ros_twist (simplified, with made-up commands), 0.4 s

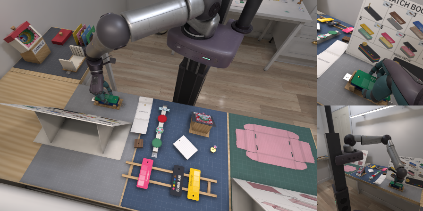R 370 -296 905, -8 32 -95, 95 33 3, 27, tips 16 17 125, 16 73 125, 6 45 63, -11 43 56, -22 42 51. Base. Camera 712 165 1644, -50 -24 -83, -49 87 4

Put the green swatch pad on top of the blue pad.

twist: {linear: {x: -0.003, y: 0.003, z: 0.001}, angular: {x: 0.00, y: 0.00, z: 0.00}}
gripper: {position: 0.011}
thumb: {thumb_x: 0.000, thumb_y: 0.000, thumb_z: 0.000}
index: {index_x: 0.000, index_y: 0.000, index_z: 0.000}
middle: {middle_x: 0.000, middle_y: 0.000, middle_z: 0.000}
ring: {ring_x: 0.000, ring_y: 0.000, ring_z: 0.000}
little: {little_x: 0.000, little_y: 0.000, little_z: 0.000}
cmd_vel: {linear: {x: 0.000, y: 0.000}, angular: {z: 0.000}}
